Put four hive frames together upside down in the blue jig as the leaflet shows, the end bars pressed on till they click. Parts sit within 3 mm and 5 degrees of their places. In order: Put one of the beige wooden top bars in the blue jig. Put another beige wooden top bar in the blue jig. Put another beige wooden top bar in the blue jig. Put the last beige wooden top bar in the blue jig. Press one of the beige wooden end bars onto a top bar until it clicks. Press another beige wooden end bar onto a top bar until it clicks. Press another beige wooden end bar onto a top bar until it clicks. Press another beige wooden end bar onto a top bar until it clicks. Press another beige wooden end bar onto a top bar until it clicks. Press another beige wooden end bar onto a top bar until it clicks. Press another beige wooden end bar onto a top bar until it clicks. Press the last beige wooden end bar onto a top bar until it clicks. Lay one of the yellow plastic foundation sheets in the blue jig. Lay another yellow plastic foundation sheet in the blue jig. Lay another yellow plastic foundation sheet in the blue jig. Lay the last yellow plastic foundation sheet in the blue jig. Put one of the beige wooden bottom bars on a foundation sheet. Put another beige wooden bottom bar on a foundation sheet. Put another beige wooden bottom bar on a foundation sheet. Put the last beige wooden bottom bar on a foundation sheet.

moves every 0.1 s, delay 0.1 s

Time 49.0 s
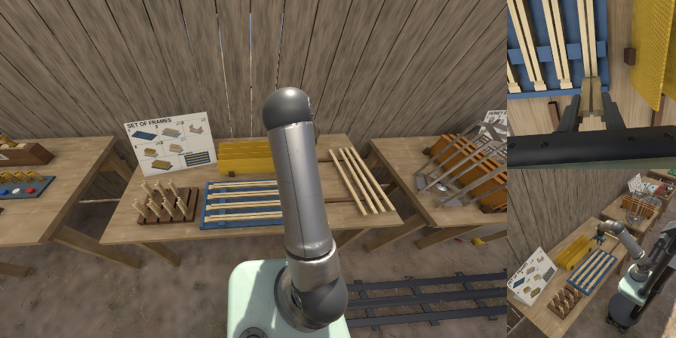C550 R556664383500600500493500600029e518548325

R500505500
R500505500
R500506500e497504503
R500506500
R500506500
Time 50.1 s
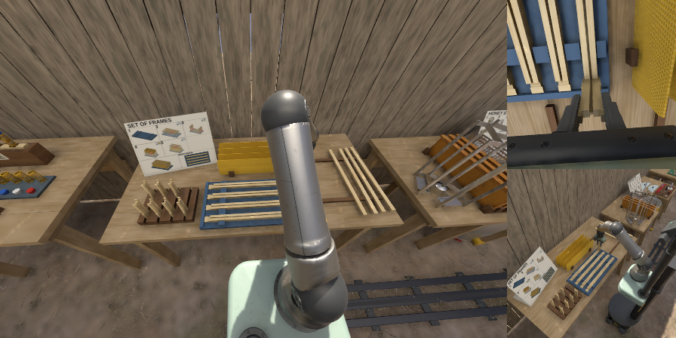C550 R556668384500600500493500600029e517550327

R500500500
hold
hold
hold
hold
R500494500
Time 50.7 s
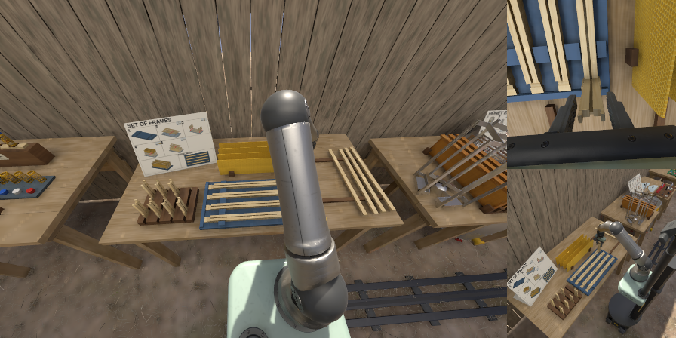C550 R556668384500600500493500600042e517550327

R500486500
R499473499
R496464499
R481466494
R465475488
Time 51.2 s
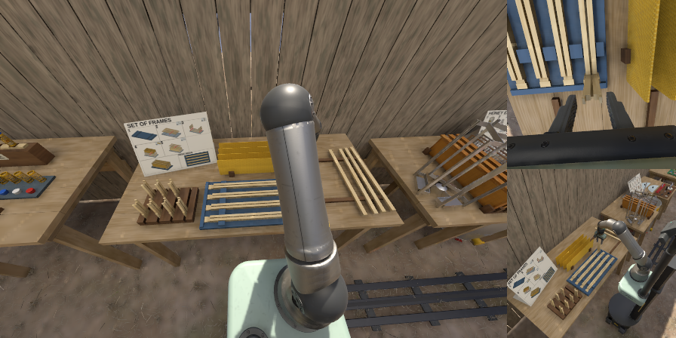C550 R552653382500600500493500600042e515543318

R455484485
R451492484
R450498484
R450500484e479494478
R450500484
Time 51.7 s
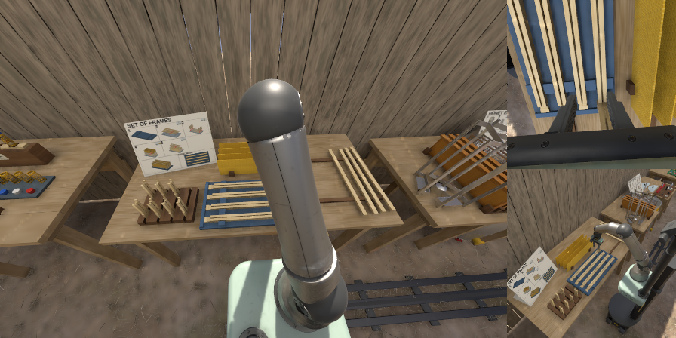C550 R529649374501600500493500600042e507537306

R449500484
R450500484
R450500484
R450500484
R450500483
